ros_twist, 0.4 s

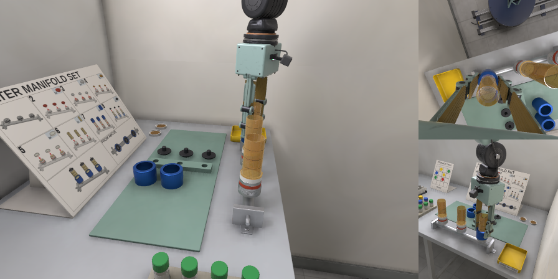R 549 -429 110, 0 0 -100, 43 90 0, 58. Camera 582 267 389, 13 -90 -43, -99 -15 2

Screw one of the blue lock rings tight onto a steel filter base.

twist: {linear: {x: 0.002, y: -0.001, z: 0.000}, angular: {x: 0.00, y: 0.00, z: -0.02}}
gripper: {position: 0.071}
